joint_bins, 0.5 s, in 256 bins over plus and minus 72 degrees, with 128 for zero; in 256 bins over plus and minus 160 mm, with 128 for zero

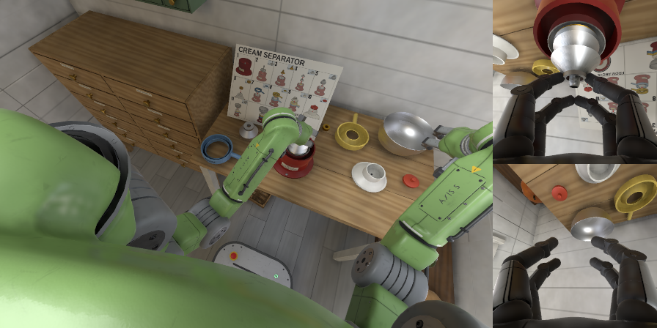R joints 15 -16 78 74 135 118 55, 576 -355 280, 59 -25 -76, 39 92 0, 47, tips 18 -31 146, 18 31 146, -18 31 147, -18 -31 147. L joints -21 -12 43 98 30 -102 -54, 565 14 178, 65 -23 -72, 30 95 -3, 27, tips 18 21 146, 18 -22 147, -18 -7 141, -18 7 141. Torso joints 662. Base. Camera 93 25 730, 44 19 -88, 40 -92 0

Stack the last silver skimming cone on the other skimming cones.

128 128 128 128 128 128 128 95 128 128 128 128 128 128 128 128 128 128 128 128 128 127 125 128 126 133 126 27 128 132 130 128 121 130 128 124 130 128 132 130 128 128 128 128
